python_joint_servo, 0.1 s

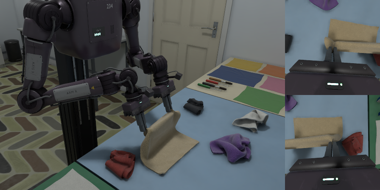R joints -3 20 -37 121 -1 -91 43, 405 -77 905, 36 0 -93, 0 -100 0, 3. L joints -9 20 -32 124 13 -89 24, 406 115 904, 36 0 -93, -1 -100 0, 5. Torso joints 805. Base. Camera 853 -688 1425, -53 72 -45, 80 60 2
right.servo_j([-0.054, 0.346, -0.646, 2.119, -0.019, -1.581, 0.743])
right.gripper.move(0.003)
left.servo_j([-0.152, 0.351, -0.556, 2.165, 0.221, -1.546, 0.418])
left.gripper.move(0.005)
torso.move(0.805)
base.move(0.000, 0.000, 0.000)

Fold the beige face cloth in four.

right.servo_j([-0.106, 0.374, -0.669, 2.128, -0.009, -1.570, 0.763])
right.gripper.move(0.006)
left.servo_j([-0.214, 0.374, -0.571, 2.174, 0.235, -1.530, 0.436])
left.gripper.move(0.006)
